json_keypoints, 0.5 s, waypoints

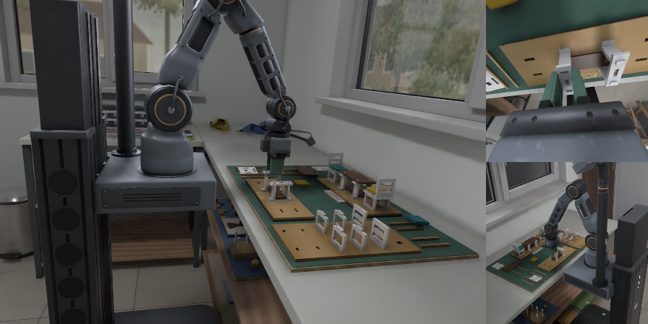R 377 37 90, -1 0 -100, 1 -100 0, 20. Base. Camera 49 -905 372, 23 94 -26, 97 -22 6
{"arm": {"points": [378.4, 36.8, 210.0, 376.8, 56.8, 90.1, 377.2, 17.1, 90.0]}, "base": [0.0, 0.0, 0.000]}

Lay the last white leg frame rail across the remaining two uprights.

{"arm": {"points": [377.8, 36.5, 201.9, 376.3, 46.7, 81.9, 376.5, 26.7, 81.9]}, "base": [0.1, 0.0, 0.000]}
